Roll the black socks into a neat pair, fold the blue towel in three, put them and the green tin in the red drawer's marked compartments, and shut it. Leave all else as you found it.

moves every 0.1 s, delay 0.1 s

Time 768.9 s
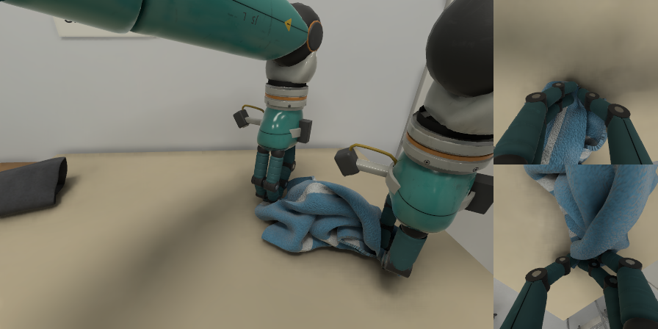C528 R543561300507599513550485586003t500494646i512520644m488509648e610491272 L512560333496600495557506582002t500511646i512493647m488491647e467487281 E497529

Lm500511496
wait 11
R500501500 L500500500
R500497500 L500496500
R500494500 L500493501
R500490500500499501500 L499489501
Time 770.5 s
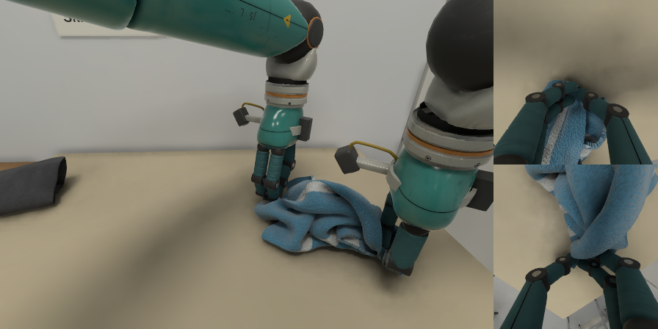C528 R543560299507599512550486586002t500494646i512517644m488509648e610491272 L512559333496600495557506582000t500508646i512494647m488492647e466487281 E497529

R500482503500498502500 L494483500500499498500
R500474505500497502500 L489475501500497497500
R498464509500495504500e506476500 L481465504500495495500
R498456512501493505500 L476458505500493493500
R498452513501493506500 L473454506500492493500
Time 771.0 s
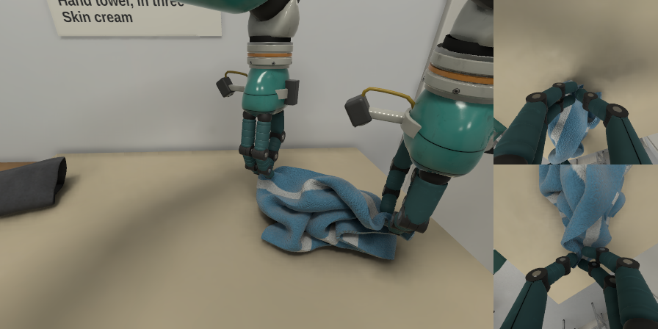C528 R542549302502599513546488588002t500494646i512517644m488509648e612484272 L508548334500600496554503584000t500508646i512494647m488492647e454481285 E497529

R498453512501493506500 L473455505500492493500
R499452512501493506500 L473454505500493493500
R499452513501493505500 L473453506500493493500
R498452513501492505500 L474453506500492493500
R497452513501492506500 L473454506500492493500
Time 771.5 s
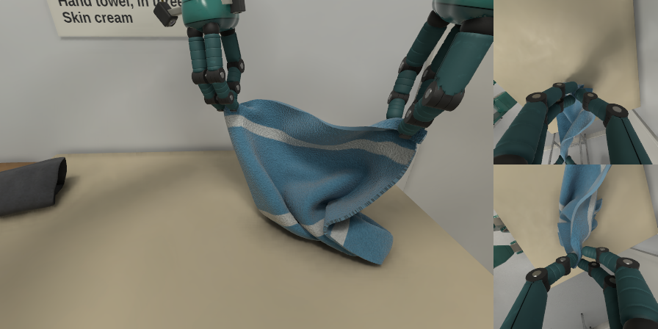C528 R541519309489598515534489594001t500495646i512517644m488509648e615471270 L492519338516599499539495592000t500508646i512495647m488492647e431470286 E497529

R497453514501493506500 L473454505500493493500
R496454515502493506500e496482502 L474453505501493493500
R492454518503492505500e491482506 L475454504502492494500
R489454521503492504500 L476456502502492495500
R485456523504492504500 L477457501503492495500
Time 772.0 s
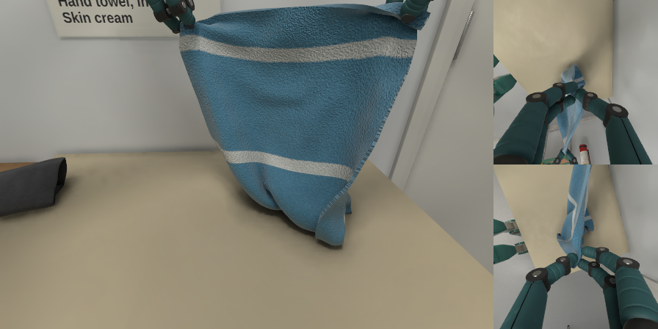C528 R538494318477596516521488597001t500495646i512517644m488509648e613461271 L478494340527596505525488596000t500508646i512495646m488493647e417459283 E497529

R483457525504492504500 L477458501503492496500
R482456526505492504500 L477456500503492496500
R482456526505491503500 L477456500503492496500
R483457526505491503500 L478456500504492495500
R482457526505492504500 L478456500503492495500
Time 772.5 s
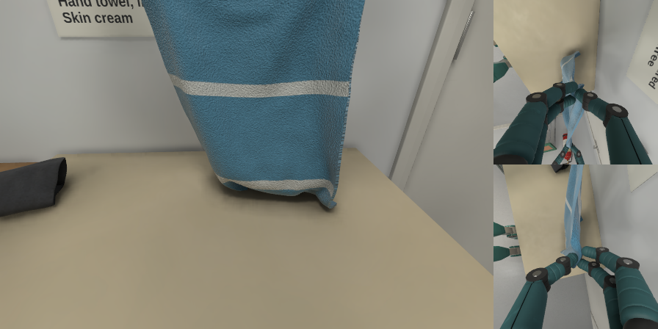C528 R529469332467593519506482598001t500495646i512517644m488509648e600453279 L466470340534593515509481598000t500507646i512495646m488493647e408449277 E497529

R482457526505492504500 L477456500503492496500
R484460524505493504500 L479460500503492496500
R490475515503496502500 L487475500502495498500
hold
R501500501501500500500
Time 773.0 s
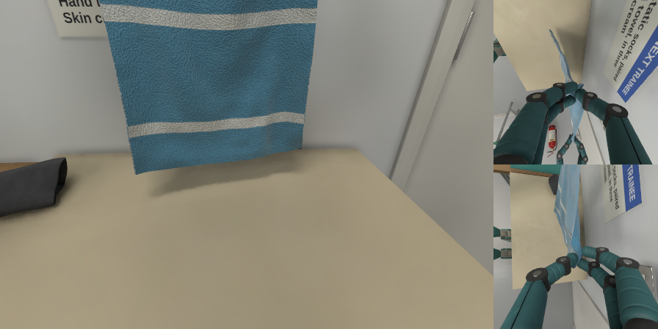C528 R521451343460589521496476597001t500495646i512517644m488509648e584443284 L456451340538589524496476597000t500507646i512495646m488493647e404441272 E497529

hold
L500500500
hold
L499500500
L499500500
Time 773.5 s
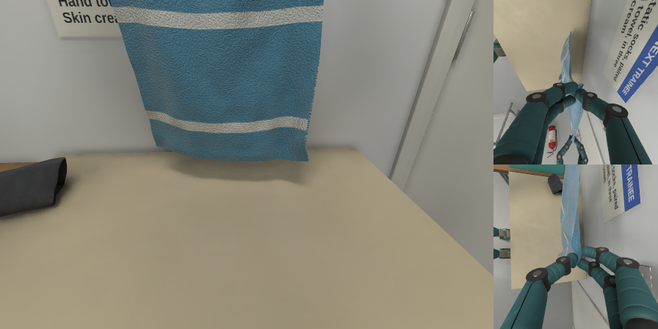C528 R521451343460589522496475597001t500495646i512517644m488509648e584443284 L456451340537590524496476597000t500507646i512495646m488493647e404440272 E497529

hold
hold
hold
hold
hold
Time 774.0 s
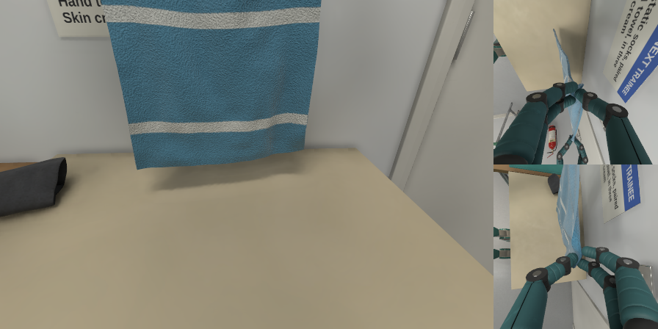C528 R521451343460589522496475597001t500495646i512517644m488509648e584443284 L456451340537590524496476597000t500507646i512495646m488493647e404440272 E497529

hold
hold
hold
hold
hold
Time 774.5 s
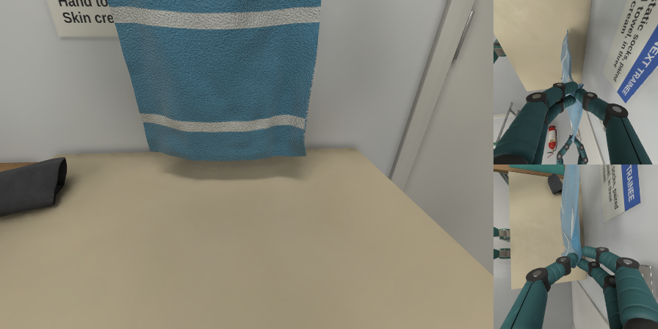C528 R521451343460589521496475597001t500495646i512517644m488509648e584443284 L456451340537590524496476597000t500507646i512495646m488493647e404440272 E497529

R500503509503500500500 L499502509503500500500
R499507517505500500500 L499504516506500500500
R499515516505500501500 L499510515506500500500
R499520508504500501500e513512499 L500517508505500500500
R501527493502500500500 L500525493501500500500
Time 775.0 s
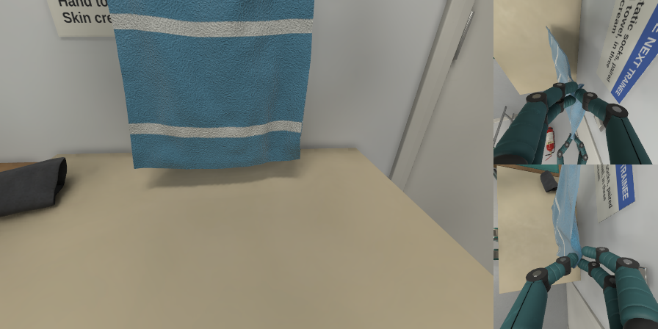C528 R521455348460587527496469595001t500495646i512517644m488509648e584445285 L456454346537588530496469595000t500507646i512495646m488493647e404442273 E497529

R502531478498500499500 L501530478497500500500
R502532468494500498500 L501532468494499501500
R501533463492501497500 L502533463492499502500
R501533461491501496500 L503532460491499503500
R502532460491500495500 L503531459491500504500
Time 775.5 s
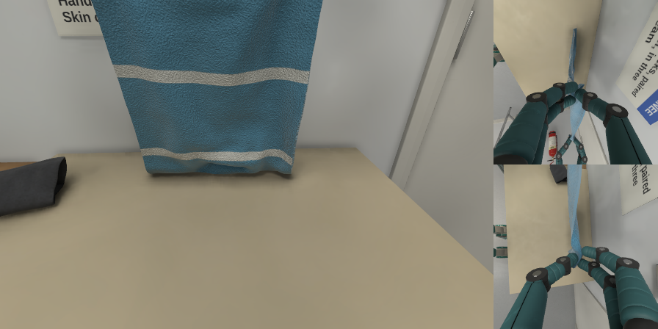C528 R521470336462590522496475597001t500495646i512517644m488509648e595453283 L456469334535590525495475597000t500507646i512495646m488493647e393450268 E497529

R502532459491500495500 L502531459491500504500
R502533460491501495500 L502533459491499503500
R501534461491500496500e511510494 L502534461490500503500
R501536464491500496500 L502535463489500503500
R501537465490500495500 L502537465489500504500
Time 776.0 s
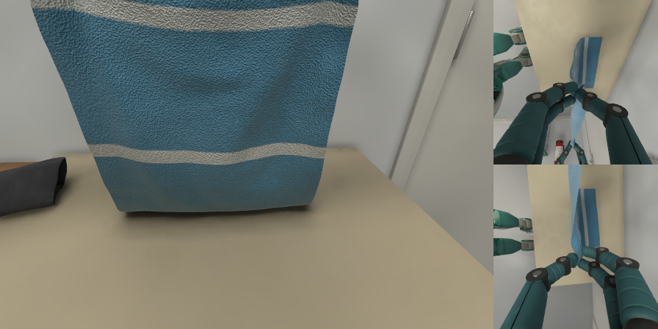C528 R522490312471595507495492600001t500495646i512517644m488509648e603460279 L457489309528596509496492600000t500507645i512495646m488493647e384456262 E497529

R501540466490499495500 L502539466490501504500
R501539467490499496500 L502539466490501503500
R501539467490500496500 L502539466490500503500
R501539467490500495500 L502539466490500504500
R501540467490499495500 L502539466489501504500
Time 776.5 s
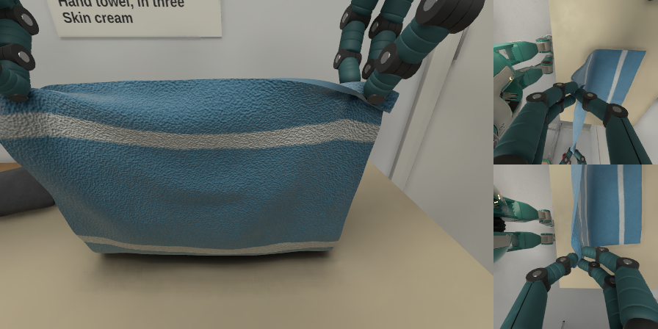C528 R523510295478597491495508600001t500495646i512517644m488509648e605469278 L458508292522597493496509600000t500507645i512495646m488493647e381463260 E497529

R501540467490499495500 L502539466489501504500
R501537469491500496500 L502536469491500503500
R501522481495500498500 L501522480495500502500
R500507493498500499500 L500508493
hold
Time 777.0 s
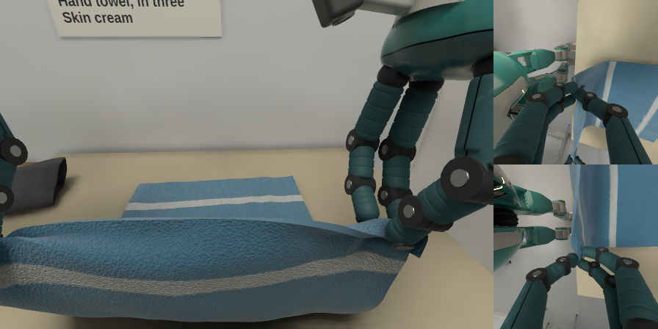C528 R524528279486596476496524597001t500495646i512516644m488509648e605479278 L459526276516596477495524597000t500507645i512495646m488493647e381472260 E497529

L500500501499500500500
hold
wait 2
L500500500
L501500500
hold
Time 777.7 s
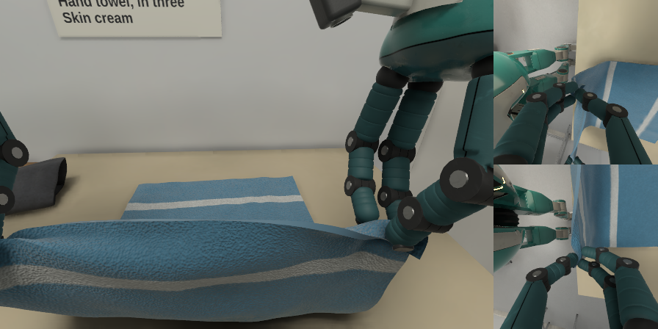C528 R524528278486596475496525597001t500495646i512516644m488509648e605479278 L459527276516596476495525597000t500507645i512495646m488493647e381472260 E497529

hold
hold
R501503502499499500500 L499503502499500500500
R502515510495498500500 L497518513495498500500
R502528520490497499500 L494534526490497499500
R501533530486498499500 L493538535486498499500
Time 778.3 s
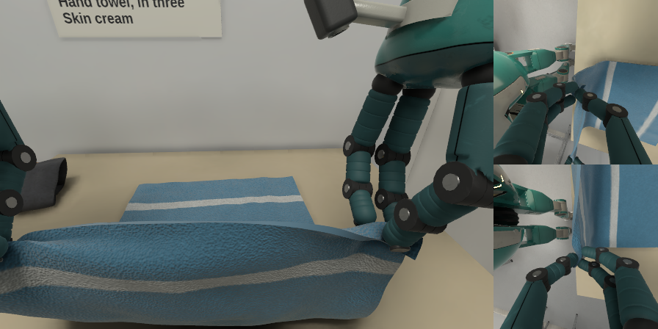C528 R524531280487595472494527596001t500495646i512516644m488509648e604481278 L459530278516595473494528596000t500507645i512495646m488493647e382474261 E497529

R499531536484499499500 L494534538484499499500
R498528535485499499500 L496529536485500500500
R497525531488499498500 L497527531488500500500
R498523525491499497500 L497523525492500501500
R498521520494499497500 L497521520494501502500
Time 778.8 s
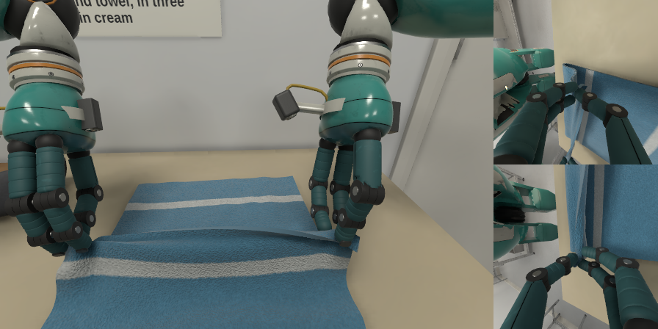C528 R524547297490584447493552585001t500495646i512516644m488509648e590491283 L456547296518584449493553585000t500507645i512495647m488493647e396487271 E497529

R498520518496499497500 L498520518495502502500
R499519517496499498500 L499519516496502502500
R500512510 L499511510498501502500
R500504503500500499500 L499504504
hold
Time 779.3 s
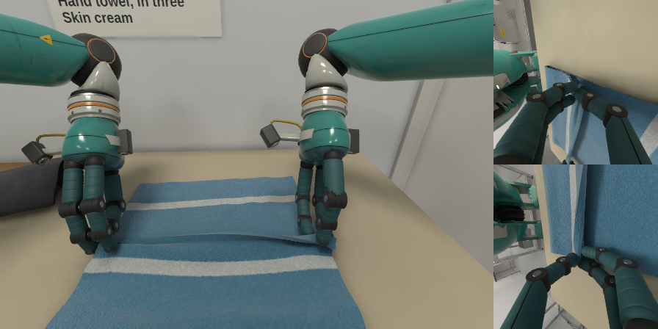C528 R523556305494579439493561579001t500495646i512516644m488509648e575496286 L456556304515579440494561579000t500507645i512495647m488492647e410492277 E497529

hold
Lt500489495i500509496
Rt500506496i500500501m500491496 Lt500494496i500504497m500504497
Rt500494499i500501502m500501498 Lt500505499i500494499m500495499
Rt500486499i500502502m500509498 Lt500513501i500487500m500490500
Rt500485500m500511499 Lt500514501i500487500m500489500
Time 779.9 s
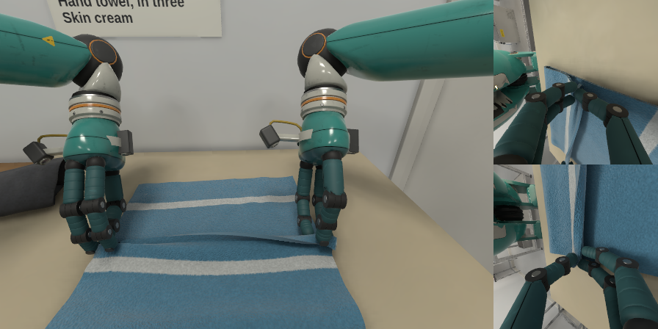C528 R523556306495579439494560580002t500494645i512517645m488509648e575495287 L455557305514579441494561579000t500507644i512493646m488491646e410492277 E497529

Li500490501
Rt500495500m500505500 Lt500504500m500496500
Rt500499500m500501500 Li500499500
hold
hold
R499492518t500496500i500506500m500505500 L499491518t500504500i500495500m500495500
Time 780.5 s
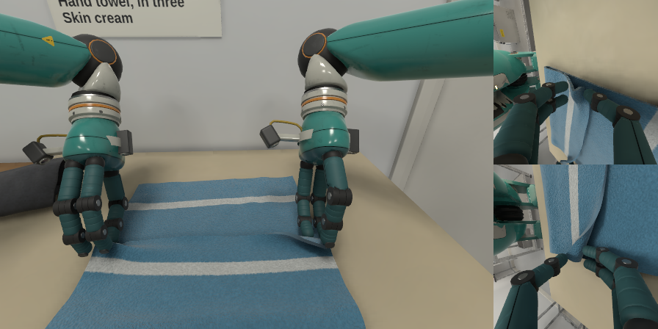C528 R523556306495579439494560580022t500479645i512518646m488519647e575495287 L455557305514579441493561579023t500521645i512481646m488481646e410492277 E497529

R498485534501499500500 L498484535501500500500
R497484536506499500500m500504500 L499484535506500501500t500504500
R499490528511499499500 L499491526511501503500
R500492526515499498500e502483505 L500492522514501504500
R500492527516499498500e504483504 L501492522516501504500
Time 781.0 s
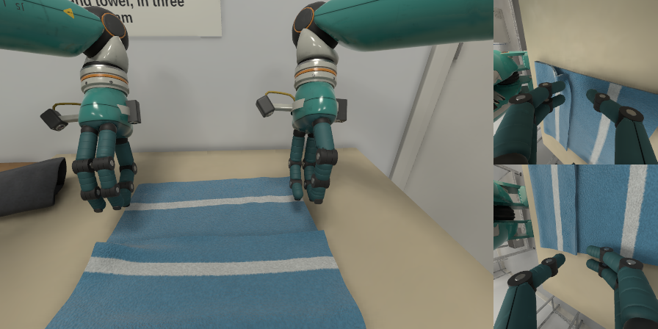C528 R522551319495584446493554584031t500475645i512524646m488524647e566490289 L455551318513584447493554584031t500525646i512476646m488476646e418487281 E497529

R500493529517499499500e504486502 L500493524516501504500
R499493529517499499500 L500493526516501504500
R500493529517500499500 L501493525516501504500
R500494529516500499500 L500494524516501504500
R500493529516499499500 L500493525516501504500
